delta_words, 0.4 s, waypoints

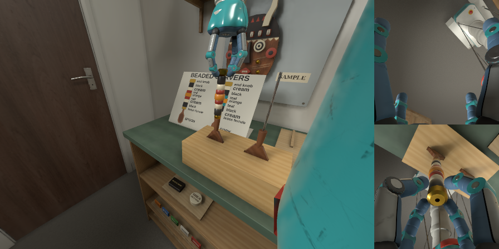R 88 16 338, 1 100 0, 61 0 -79, 31, tips 0 -22 123, 22 0 123, 0 22 123, -22 0 123. L -390 -170 37, 0 100 0, 66 0 75, 126, tips 0 73 123, 73 0 123, 0 -73 123, -73 0 123. Base. Head -49 26. Camera 1104, 0 44 90, 100 0 0

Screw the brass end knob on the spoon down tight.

R left 1 up 1 tipaway 0 close 9t500505500i495500500m500496500r505500500 L right 0 B500500500
